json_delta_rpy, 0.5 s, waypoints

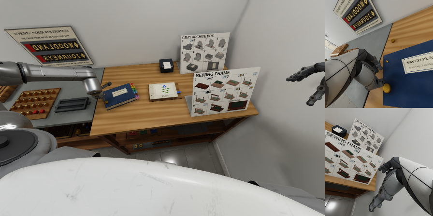R 487 -465 1254, 0 0 -100, 100 0 0, 104, tips 9 -10 133, 25 112 135, 7 113 135, -11 113 131. L 527 520 940, -1 0 -100, -52 -86 0, 28, tips 15 -30 134, 26 -75 136, 7 -75 135, -11 -43 71. Base. Head 9 57. Camera 123 11 1565, 53 9 -84, 16 -99 0

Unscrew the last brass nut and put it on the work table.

{"right": {"position": {"x": 1.0, "y": -0.1, "z": -0.4}, "rotation": {"roll": 0.0, "pitch": -0.1, "yaw": 0.0}}, "left": {"position": {"x": -1.7, "y": -0.5, "z": -5.4}, "rotation": {"roll": -0.4, "pitch": -0.4, "yaw": -23.4}, "grip": 0.31, "thumb": {"thumb_x": -0.7, "thumb_y": 4.6, "thumb_z": 0.8}, "index": {"index_x": 0.0, "index_y": 0.5, "index_z": 0.0}, "middle": {"middle_x": -0.8, "middle_y": -0.8, "middle_z": -0.2}, "ring": {"ring_x": 0.0, "ring_y": 0.0, "ring_z": 0.1}}, "base": {"forward": 0.0, "left": -0.2, "turn_left": 0.0}}
